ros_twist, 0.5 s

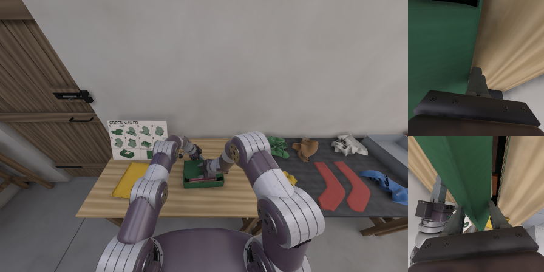R 470 11 139, 36 47 -80, -90 -4 -43, 54. L 611 6 67, 8 -49 -87, 100 4 7, 0. Base. Camera 26 -1 848, 73 -1 -69, -1 -100 0

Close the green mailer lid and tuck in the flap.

right_twist: {linear: {x: -0.018, y: -0.002, z: -0.047}, angular: {x: 0.01, y: -0.37, z: 0.00}}
right_gripper: {position: 0.053}
left_twist: {linear: {x: 0.000, y: 0.000, z: 0.000}, angular: {x: 0.00, y: 0.00, z: 0.00}}
left_gripper: {position: 0.000}
cmd_vel: {linear: {x: 0.000, y: 0.000}, angular: {z: 0.000}}
